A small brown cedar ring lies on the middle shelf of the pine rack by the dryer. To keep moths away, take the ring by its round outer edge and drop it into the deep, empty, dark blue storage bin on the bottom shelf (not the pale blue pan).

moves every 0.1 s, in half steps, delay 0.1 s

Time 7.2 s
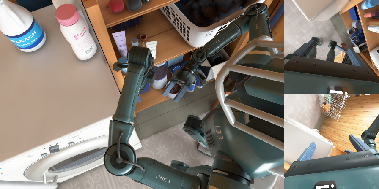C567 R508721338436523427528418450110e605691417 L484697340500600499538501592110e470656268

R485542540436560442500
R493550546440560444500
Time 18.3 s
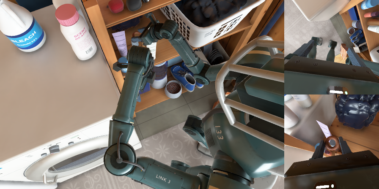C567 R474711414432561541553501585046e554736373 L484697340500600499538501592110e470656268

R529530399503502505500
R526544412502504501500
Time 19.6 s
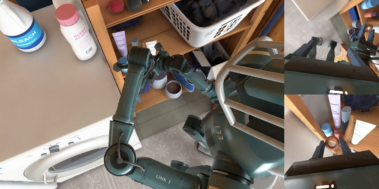C567 R481728388432558545556502583046e572747350 L484698340500600499538501592110e470657268

R500550500e504544498 L500552500e498548499
R500554500e507544498 L500554500e498550499
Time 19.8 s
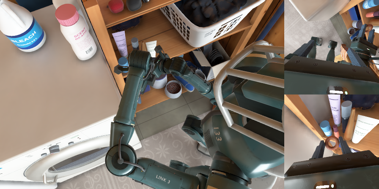C567 R481733388432558545556502583046e572751350 L484703341500600499538501592110e470661268

R500548500e503544500 L500546500e500546500
R500544500e500544500 L500542500e500544500
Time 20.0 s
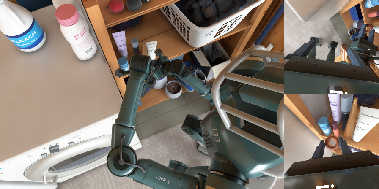C567 R481739388432558545556502583046e573756350 L484709340500600499538501592110e469666268

R500536500e496542502 L500536500e500540500
R500524500e489536504 L500524500e502530501
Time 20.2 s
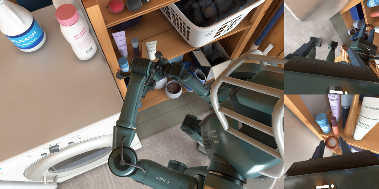C567 R481743388432558545556502583046e573761350 L484713340500600499538501592110e469671268

hold
L500500500
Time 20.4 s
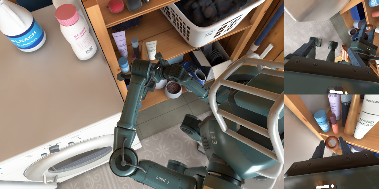C567 R481746388432558545556502583046e572765350 L484716340500600499538501592110e469674268

hold
hold
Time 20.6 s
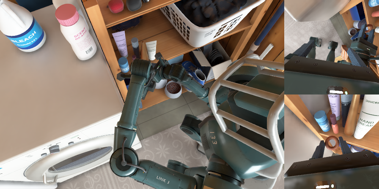C567 R481745388432558545556502583046e571766351 L484715340500600499538501592110e470675268

hold
Re504498514
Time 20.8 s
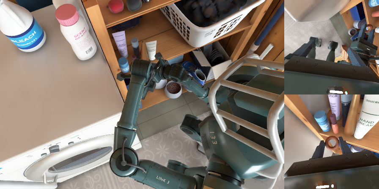C567 R481745388432558545556502583046e572765350 L484715340500600499538501592110e470675268

R498500499e511496546
Re517492574
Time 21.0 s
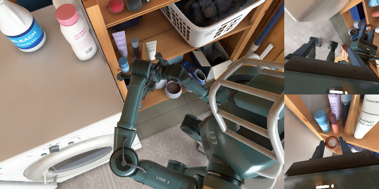C567 R481745388432558545556502583046e572765351 L484715340500600499538501592110e470675268

R500500500e517488582
R500498500e516482581
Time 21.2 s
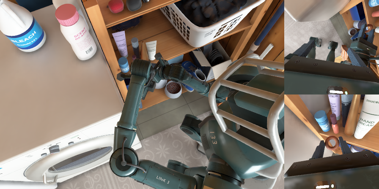C567 R481745388432558545556502583046e574765359 L484715340500600499538501592110e470675268

Re513476578
Re511472577
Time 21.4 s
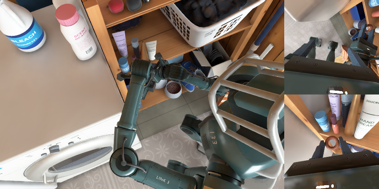C567 R481745388432558545557502582046e575763367 L484715340500600499538501592110e470675268

R498500499e508470575
Re505476554
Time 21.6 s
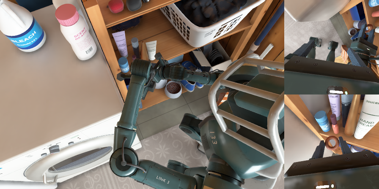C567 R481745388432558545557502582046e576760375 L484715340500600499538501592110e470674268

hold
hold
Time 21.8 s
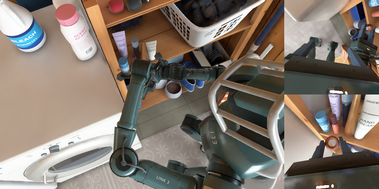C567 R481745388433558545557502582046e577757382 L484715340500600499538501592110e470675268

hold
R500502500 L500504500
R500510500e502512501 L500512500e500512500
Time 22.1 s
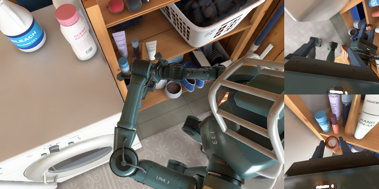C567 R481745388432559545556502583046e577757382 L484715340500600499538501592110e470675268

R500522500e502524501 L500522500e500522500
R500532500e502534501 L500532500e500532500
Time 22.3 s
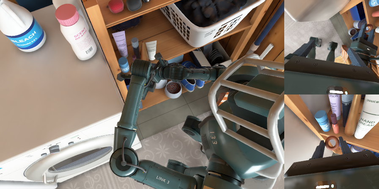C567 R481746388432558545556502583046e577757382 L484716340500600499538501592110e469675268

R500540500e503538500 L500540500e500538500
R500550500e507542498 L500550500e498546499
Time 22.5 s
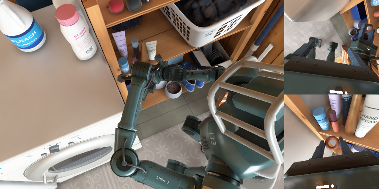C567 R481750388432558545556502583046e577761382 L484720340500600499538501592110e470679268

R499548502e507542498 L500548500e498544499
R500542500e503540500 L500542500e500540500
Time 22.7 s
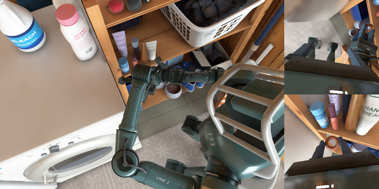C567 R481755388432559545556502583046e578765382 L484725341500600499538501592110e469683268

R500538500e502540501 L500538500e500540500
R500540500e502540501 L500540500e500540500
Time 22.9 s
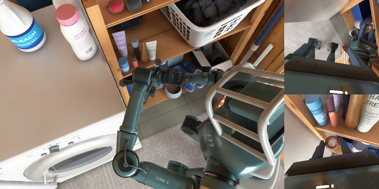C567 R481760388432558545556502583046e578769382 L484730340500600499538501592110e469688268

R500540500e500540500 L500540500e500540500
R500538500e500540500 L500538500e500538500
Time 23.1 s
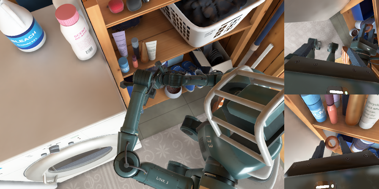C567 R481764388432558545556502583046e578774382 L484734340500600499538501592110e469692268

R500536500e500540500 L500536500e500538500
R500538500e502540501 L500540500e500540500
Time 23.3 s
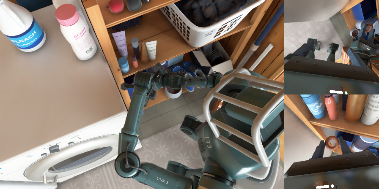C567 R481768388432559545556502583046e578778382 L484738340500600499538501592110e469696268

R500540500e502542501 L500542500e500540500
R500540500e500542500 L500540500e500540500
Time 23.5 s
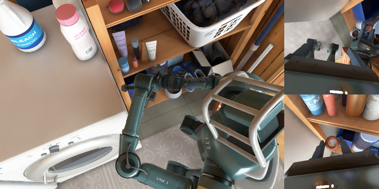C567 R481772388432558545556502583046e578782382 L484742340500600499538501592110e469700268

R500540500e500542500 L500540500e500540500
R500540500e500542500 L500540500e500542500
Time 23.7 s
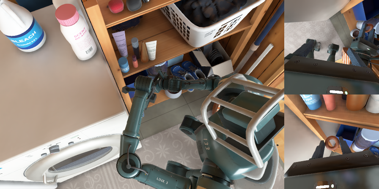C567 R481776388432558545556502583046e578786382 L484747340500600499538501592110e469705268

R500542500e502542501 L500542500e500542500
R500542500e502542501 L500542500e500542500
